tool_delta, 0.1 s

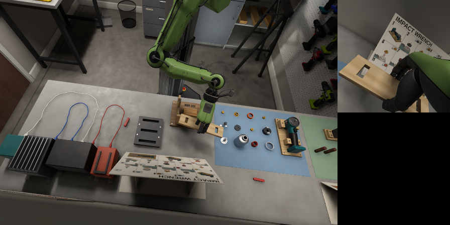R 216 760 341, -6 99 -9, -30 -10 -95, 51, tips 15 12 125, 24 78 126, 7 78 125, -10 36 64. Base. Camera 940, 7 88 47, 100 -7 0

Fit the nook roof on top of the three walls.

R503501501500500500486t501518498i499492499m500491498r500500500 B478500493
